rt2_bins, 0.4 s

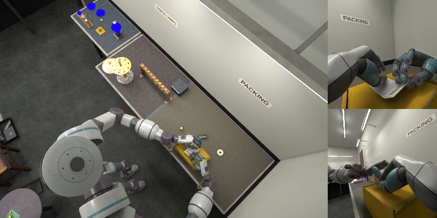R 596 -149 114, -28 87 -40, 56 49 67, 0, tips 21 50 153, 30 64 154, 6 69 154. L 671 -106 115, 45 -62 -64, -79 5 -61, 16, tips 22 -40 153, 30 -76 155, 6 -77 154. Base. Camera 342 -249 1711, 15 32 -94, 88 -47 -2

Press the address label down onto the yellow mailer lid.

0 128 130 129 128 128 128 255 128 128 128 128 128 128 128 128 128 128 128 128 128 128 128 220 128 128 128 128 128 128 128 128 128 128 128 128
